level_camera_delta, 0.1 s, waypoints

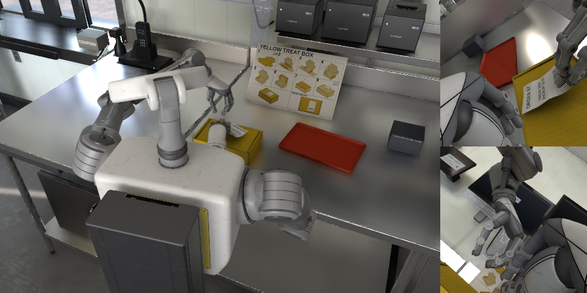R -5 850 1169, 27 48 83, 2 -87 50, 0, tips 17 43 134, 25 57 135, 6 58 135, -11 54 131. L -14 836 1292, -1 100 -2, -97 0 25, 21, tips 16 -32 134, 25 -69 135, 6 -70 136, -11 -70 131. Base. Camera 973, -1 62 78, 100 1 0

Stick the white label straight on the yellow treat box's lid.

R501506497494481487500t500502499i500498499m500500500r500501500 L500500500500500499499t500500500i500500500m500500500r500500500 B500500500
